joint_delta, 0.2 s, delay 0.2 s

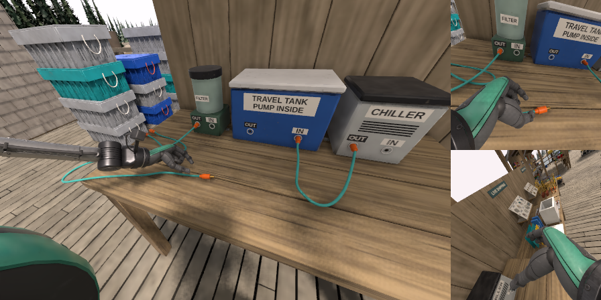R joints 58 119 17 125 85 -99 137, 330 -397 529, 92 -1 -39, -5 -100 -7, 96, tips 15 -12 123, 21 106 124, 4 106 125, -13 107 122, -28 104 102. L joints 9 118 -33 124 52 9 102, 462 300 61, 16 -69 -70, -97 -24 1, 15, tips 15 -25 124, 15 -68 126, 6 -43 74, -10 -40 66, -21 -39 60. Torso joints 213. Base. Head 20 30. Camera 157 31 423, 72 30 -62, 34 -94 -6

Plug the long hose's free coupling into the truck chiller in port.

R500500501500500500500500 L502452512505495454479499t500500500i500501500m500500501r500500499l500500500 E500500
